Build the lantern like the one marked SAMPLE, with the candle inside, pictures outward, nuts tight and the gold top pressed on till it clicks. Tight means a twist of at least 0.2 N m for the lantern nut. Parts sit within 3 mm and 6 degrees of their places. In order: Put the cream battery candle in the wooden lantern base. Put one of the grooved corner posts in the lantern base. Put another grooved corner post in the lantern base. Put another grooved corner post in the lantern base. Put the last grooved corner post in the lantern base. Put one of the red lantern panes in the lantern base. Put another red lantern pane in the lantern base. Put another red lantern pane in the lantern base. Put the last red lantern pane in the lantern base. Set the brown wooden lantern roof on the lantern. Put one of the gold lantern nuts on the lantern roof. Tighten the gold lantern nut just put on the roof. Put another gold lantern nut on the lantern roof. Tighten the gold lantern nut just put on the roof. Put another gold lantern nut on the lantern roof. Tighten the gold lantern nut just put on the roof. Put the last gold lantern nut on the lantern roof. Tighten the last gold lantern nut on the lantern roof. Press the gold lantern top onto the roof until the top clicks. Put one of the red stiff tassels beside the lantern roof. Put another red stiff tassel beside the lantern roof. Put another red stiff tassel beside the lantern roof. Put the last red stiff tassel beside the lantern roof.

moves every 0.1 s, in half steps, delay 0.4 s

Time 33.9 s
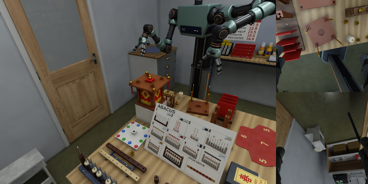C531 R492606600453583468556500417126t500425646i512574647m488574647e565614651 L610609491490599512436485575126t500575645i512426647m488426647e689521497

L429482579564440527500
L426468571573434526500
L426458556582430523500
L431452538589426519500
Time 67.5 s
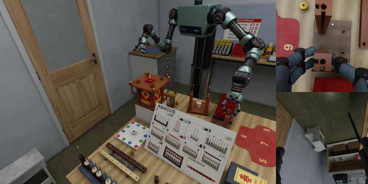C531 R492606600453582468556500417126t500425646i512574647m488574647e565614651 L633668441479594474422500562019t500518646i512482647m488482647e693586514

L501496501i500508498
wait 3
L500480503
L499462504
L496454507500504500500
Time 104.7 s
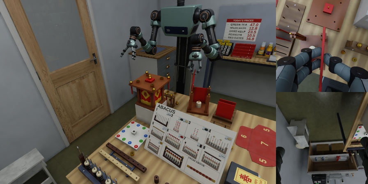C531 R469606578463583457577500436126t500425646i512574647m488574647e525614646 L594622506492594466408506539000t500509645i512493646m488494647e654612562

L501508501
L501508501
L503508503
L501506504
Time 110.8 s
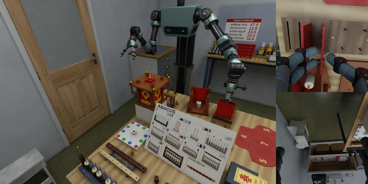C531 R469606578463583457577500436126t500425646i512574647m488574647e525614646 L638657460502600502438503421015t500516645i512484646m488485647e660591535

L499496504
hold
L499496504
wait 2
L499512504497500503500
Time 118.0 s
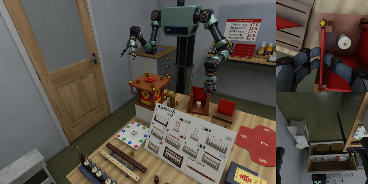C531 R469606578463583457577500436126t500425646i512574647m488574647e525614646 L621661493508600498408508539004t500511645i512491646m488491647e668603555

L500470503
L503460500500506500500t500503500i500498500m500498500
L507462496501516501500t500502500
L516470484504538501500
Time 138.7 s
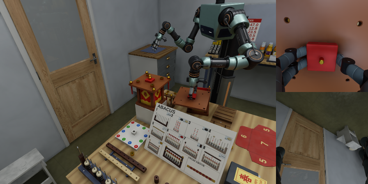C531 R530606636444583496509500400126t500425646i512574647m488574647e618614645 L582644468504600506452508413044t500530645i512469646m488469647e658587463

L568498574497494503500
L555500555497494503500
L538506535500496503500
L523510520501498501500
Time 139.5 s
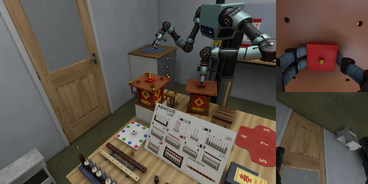C531 R530606637444582496508500400126t500425646i512574647m488574647e618614644 L607643498500600501461501408044t500530645i512469647m488469647e675574457

hold
hold
L501496504
hold
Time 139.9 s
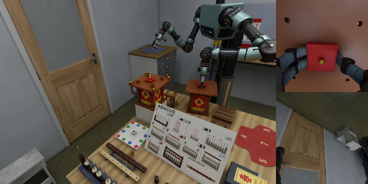C531 R530606636444583496508500400126t500425646i512574647m488574647e618614644 L608644498500600501461501408044t500530645i512469647m488469647e676576459

hold
L503496503
hold
hold
L501498501
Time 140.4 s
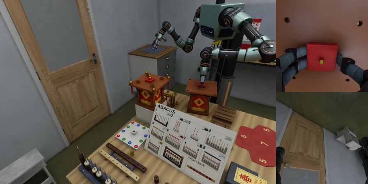C531 R530606637444583496508500400126t500425646i512574647m488574647e618614644 L608644499500600501461501408044t500530645i512469647m488469647e676577460

L500502503
L499506504
L501508504
L503508503
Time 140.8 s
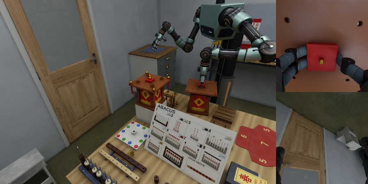C531 R530606637444583496508500400126t500425646i512574647m488574647e618614644 L608644499500600501461501408044t500530645i512469647m488469647e677577460

L503508503
L503508503
L503508503
L503508503
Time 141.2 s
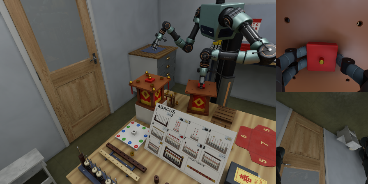C531 R530606637444583496508500400126t500425646i512574647m488574647e618614644 L607646499500600501461501408044t500530645i512469647m488469647e678582463

L503508503
L501508501
L503508503
L503506503
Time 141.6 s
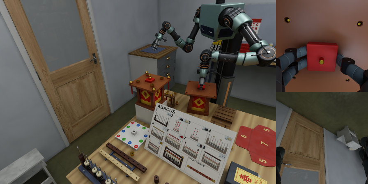C531 R530606636444583496508500400126t500425646i512574647m488574647e618614644 L607649499500600501461501408044t500530645i512469646m488469647e680587467

L503506503
L503504503
hold
hold
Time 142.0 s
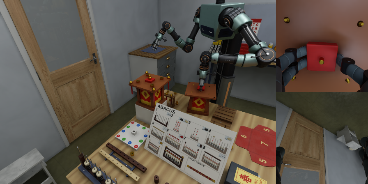C531 R530606637444583496508500400126t500425646i512574647m488574647e618614644 L607651499500600501461501408044t500530645i512469647m488469647e681589469

L501500501t500486497i500511498m500511498
L501498501t500501500i500501500m500501500
Lt500501500i500499500m500499500
Lt500502500i500497500m500497500
Lt500503500i500496500m500496500
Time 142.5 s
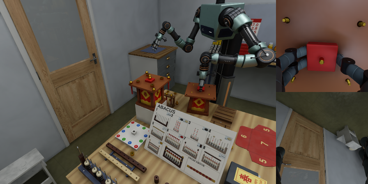C531 R530606636444583496508500400126t500425646i512574647m488574647e618614644 L607652499500600501461501408044t500530645i512469647m488469647e682591471

Lm500496500
hold
L503492503t500495500i500505500m500505500
L503478503t500495500m500507500
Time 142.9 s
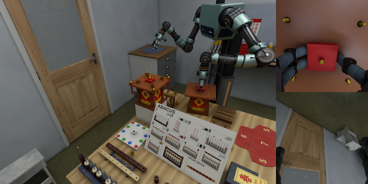C531 R530606637444583495508500400126t500425646i512574647m488574647e618614644 L607652499500600501461501408050t500534645i512466647m488467647e682591471

L500464497499500499500i500505500m500505500
L496460484497494497500t500498500i500502500
L486464463497484494500t500494499i500505499m500505499
L475472435496472490500t500493499i500506499m500506499
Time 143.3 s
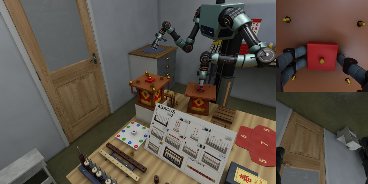C531 R530606637444583495508500400126t500425646i512574647m488574647e618614644 L607650499500600501461501408048t500533645i512468647m488468647e681589469

L469486409494462489500t500496500i500504500m500504500
L469500392494456489500t500492498i500507499m500507499
L476516385496454493500t500501501i500501501m500501501
L485530383497454497500
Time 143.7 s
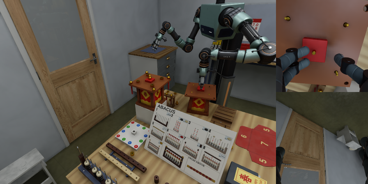C531 R530606637444582495508500400126t500425646i512574647m488574647e618614644 L605644494503600499468500405039t500528645i512472646m488472646e675580461

L496540388497456503500
L509550390496454507500i500499500m500499500
L519556394494456508500
L528558401494458511500
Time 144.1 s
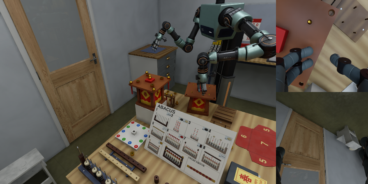C531 R530606636444583495509500400126t500425646i512574647m488574647e618614645 L599645471511599499499499400030t500524645i512476646m488477646e668567453

L537560404494456514500
L544558403493456516500
L548556404491456517500
L553554405489458517500
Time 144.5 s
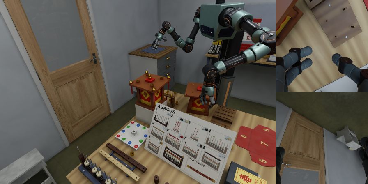C531 R530606636444583495509500400126t500425646i512574647m488574647e618614645 L602658445506600500536498407034t500526646i512475647m488475647e668562451

L554552407487458516500
L551552410487458516500
L548552412487460513500
L538548428487468510500
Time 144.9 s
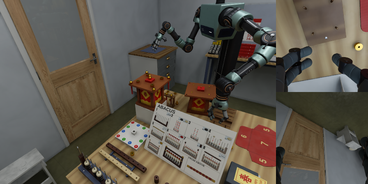C531 R530606636444583495509500400126t500425646i512574647m488574647e618614645 L611671424495600494564499423034t500526646i512475647m488475647e672564453

L530544445490474507500
L517536469494484503500
L507526487496492501500
L503510497
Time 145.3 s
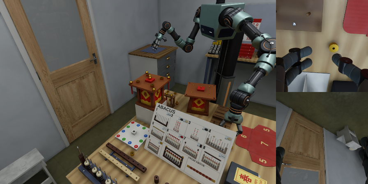C531 R530606636444582495509500400126t500425646i512574647m488574647e618614645 L620681407490598485581500441034t500526646i512475647m488475647e674573457

hold
hold
hold
hold
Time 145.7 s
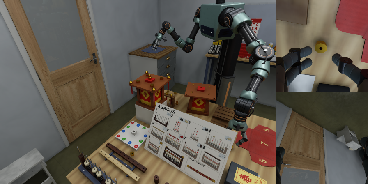C531 R530606636444583495508500400126t500425646i512574647m488574647e618614645 L623688401489597481587500450034t500526646i512475647m488475647e670583462

L500498503
hold
L500496503
hold
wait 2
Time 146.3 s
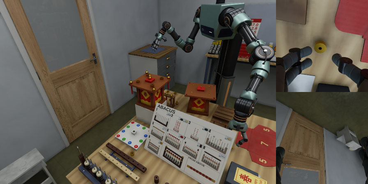C531 R530606636444583496508500400126t500425646i512574647m488574647e618614645 L623688401489597480587500450034t500526646i512475647m488475647e670584462

L503506503
L503518503
L503526503501500501500
L501526501t500496500i500505500m500505500
L503522503t500495500
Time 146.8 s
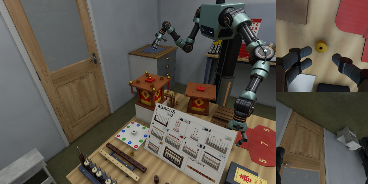C531 R530606637444582496508500400126t500425646i512574647m488574647e618614645 L623688401489597480587500450034t500526646i512475647m488475647e670584462

L503516503t500495500i500505500m500505500
L501508501t500495500i500505500m500506500
Lt500495500i500505500m500505500
Lt500495500i500505500m500506500
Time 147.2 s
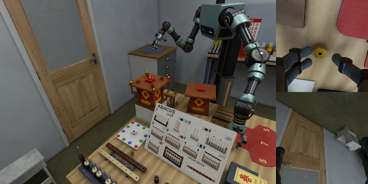C531 R530606636444583496508500400126t500425646i512574647m488574647e618614645 L623693401488597481587501450033t500525646i512476647m488476647e666588465

L504500501t500499500i500505500m500503500
Lt500497499i500502499m500503499
Lt500493497i500505498m500505498
Lt500488495i500508497m500508496
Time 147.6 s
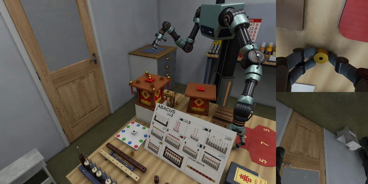C531 R530606637444582495508500400126t500425646i512574647m488574647e618614645 L623695401488597481587501450020t500519646i512481647m488483647e663590466

hold
Lm500508497
Li500509497
hold
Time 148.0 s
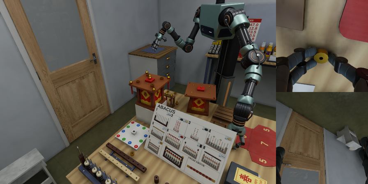C531 R530606637444583496508500400126t500425646i512574647m488574647e618614645 L623695401488597481587501450017t500518645i512483646m488484647e663590466

L503496503
L503484503
L499468507499502499500
L486454523499508499500
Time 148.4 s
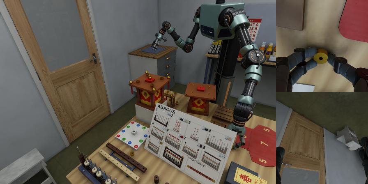C531 R530606637444583495508500400126t500425646i512574647m488574647e618614645 L623695401488597481587501450016t500517645i512483646m488485646e663590466

L474448545501514499500
L460442571501520499500
L450440589501524499500
L445438600503528497500
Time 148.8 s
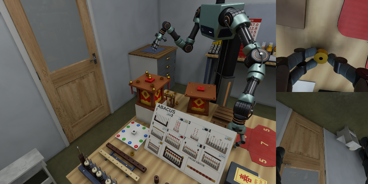C531 R530606636444583496509500400126t500425646i512574647m488574647e618614645 L622691402489597480585499448016t500517645i512483646m488485646e669586464

L446440599503528497500
L445440597501528496500
L445440597501528496500
L446438599500528497500
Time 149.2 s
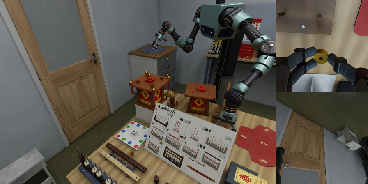C531 R530606637444582496508500400126t500425646i512574647m488574647e618614645 L612679419488598483576498435016t500517645i512483646m488485646e676573457

L450440597500526497500
L452436602501528496500
L455434602503530497500
L463434602501530499500
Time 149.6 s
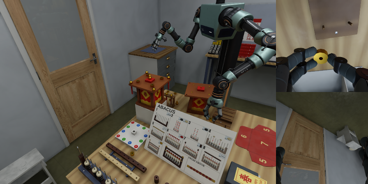C531 R530606636444583496508500400126t500425646i512574647m488574647e618614645 L601668437487598486563497422016t500517645i512483646m488485646e673564453

L471438602501532501500
L484446606503532506500
L496454612504534507500
L505472602504530507500
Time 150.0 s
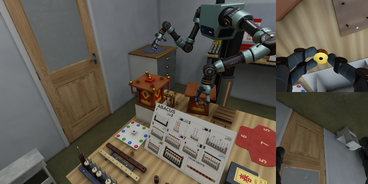C531 R530606637444583496508500400126t500425646i512574647m488574647e618614645 L590654460487599489543496410016t500517645i512483646m488485646e670565453

L510486583504524507500
L510500558503516506500
L508510537503510503500
L504510518503506503500
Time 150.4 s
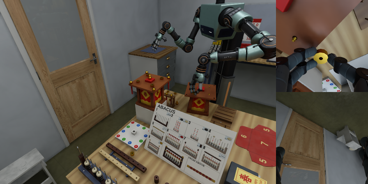C531 R530606637444583496508500400126t500425646i512574647m488574647e618614645 L588645480482598494523498403016t500517645i512483646m488485646e670569454

hold
hold
hold
hold
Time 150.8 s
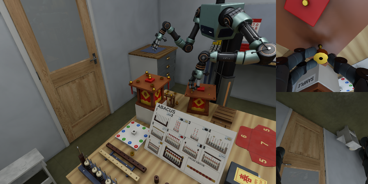C531 R530606637444583495508500400126t500425646i512574647m488574647e618614644 L589646491478598498513501401016t500517645i512483646m488485646e675581461

hold
hold
L504498501
hold
hold
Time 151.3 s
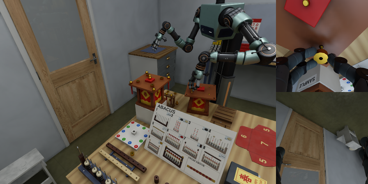C531 R530606637444583495508500400126t500425646i512574647m488574647e618614644 L589646491477597499512502401016t500517645i512483646m488485646e675581461

hold
L501500501500500497500
L501504501501500493500
L500508503501500493500
L501508504
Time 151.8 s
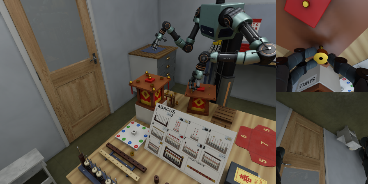C531 R530606637444583495508500400126t500425646i512574647m488574647e618614644 L589646491477597499512502401016t500517645i512483646m488485646e675580461

L503506503
L504506501
L503506500
L501506501
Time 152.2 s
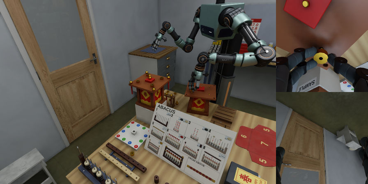C531 R530606637444583496508500400126t500425646i512574647m488574647e618614644 L589648491481598500512502401016t500517645i512483646m488485646e675585464

L501504501
L503504503
L503504503
hold
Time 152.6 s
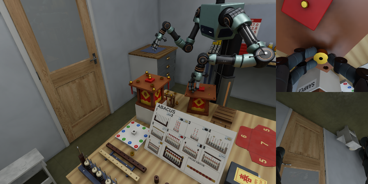C531 R530606637444582495508500400126t500425646i512574647m488574647e618614644 L589650491481598500512502401016t500517645i512483646m488485646e675588466

hold
hold
L501500501
L501502501
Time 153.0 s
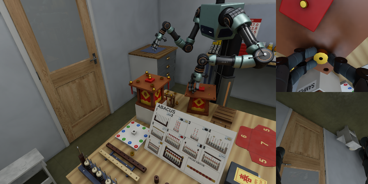C531 R530606637444583495508500400126t500425646i512574647m488574647e618614644 L589651491481598500512502401016t500517645i512483646m488485646e676590468

hold
hold
hold
L503484500
L503468500501498499500
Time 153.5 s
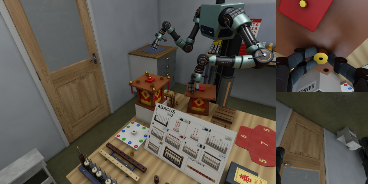C531 R530606637444583495508500400126t500425646i512574647m488574647e618614644 L589651491481598500512502401016t500517645i512483646m488485646e676590469

L501464493499496499500
L500472483499494499500
L499482456499488496500
L502496428497478492500
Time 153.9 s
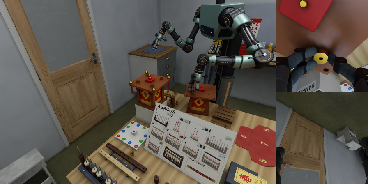C531 R530606637444583495508500400126t500425646i512574647m488574647e618614644 L589650491481598500512502401016t500517645i512483646m488485646e676589468

L504514402497470492500
L510532391496468493500
L520546390496466496500
L531556395497466497500
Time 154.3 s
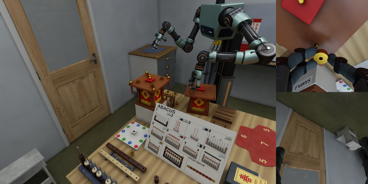C531 R530606637444582495508500400126t500425646i512574647m488574647e618614645 L588645484484599497519500402016t500517645i512483646m488485646e671574456

L540558401499470499500
L547558403499470501500
L554556401499470504500
L555554403500472506500
